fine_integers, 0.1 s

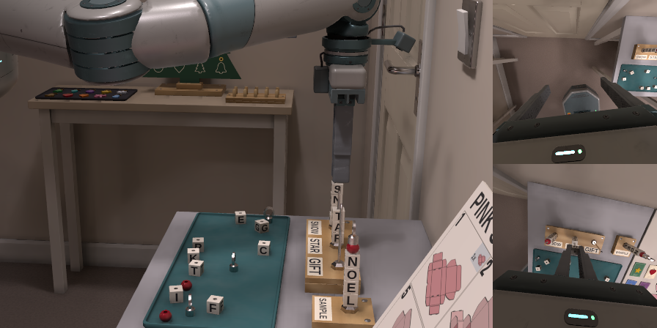R 715 -451 147, 0 0 -100, -14 -99 0, 17. L 691 -3 314, 0 0 -100, 0 -100 0, 128. Camera 485 -1440 468, 8 95 -29, 100 -9 0
71497,-45067,14702,31315,-2243,-14,1681,69074,-332,31370,-31398,-22,37,12800

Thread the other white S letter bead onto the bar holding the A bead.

71527,-45067,13249,31321,-2257,-15,0,69061,-361,31373,-31407,-22,20,12800
